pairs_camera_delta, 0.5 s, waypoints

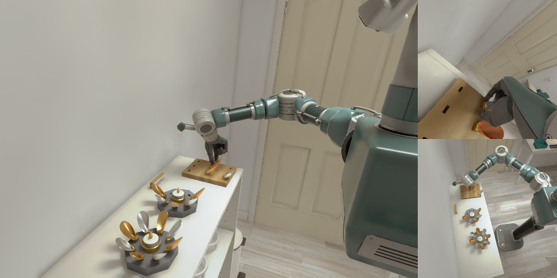R 24 90 1032, 9 95 30, 37 -32 88, 11, tips 15 28 124, 15 65 125, 7 44 74, -10 40 65, -21 39 59. Camera 490, 6 -93 -36

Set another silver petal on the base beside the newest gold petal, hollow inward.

position x=+0 y=+1 z=+0 grip=-11 thumb thumb_x=+0 thumb_y=+9 thumb_z=-2 index index_x=+1 index_y=-9 index_z=-2 middle middle_x=+0 middle_y=+0 middle_z=-1 ring ring_x=+0 ring_y=+0 ring_z=+0 little little_x=+0 little_y=+0 little_z=+0
